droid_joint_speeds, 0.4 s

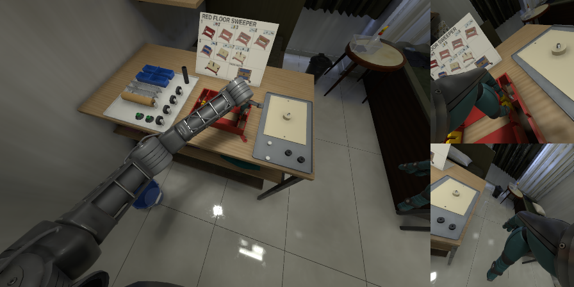R joints 107 92 -89 128 -109 82 -128, 450 -410 1077, -1 0 -100, 96 -29 -1, 96, tips 15 -12 123, 21 106 124, 4 106 125, -13 107 122. L joints 59 8 -48 67 22 -76 39, 713 46 913, 2 -1 -100, -100 2 -2, 14, tips 14 -27 124, 15 -67 125, 7 -45 63, -10 -42 56. Torso joints 299. Base. Head 19 61. Camera 222 21 1445, 45 15 -88, 32 -95 0

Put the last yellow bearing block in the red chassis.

[0.00, 0.00, 0.00, 0.00, 0.00, 0.00, 0.00, 0.00, 0.000, 0.000, 0.000, 0.000, 0.000, 0.000, 0.000, 0.000, 0.000, 0.000, 0.000, 0.000, -0.01, 0.00, 0.00, 0.00, 0.00, 0.01, 0.00, 0.84, -0.002, 0.040, 0.008, -0.005, -0.038, 0.008, 0.000, 0.000, 0.000, 0.000, 0.000, 0.000, 0.000, 0.000, 0.000, 0.000, 0.00, 0.00]
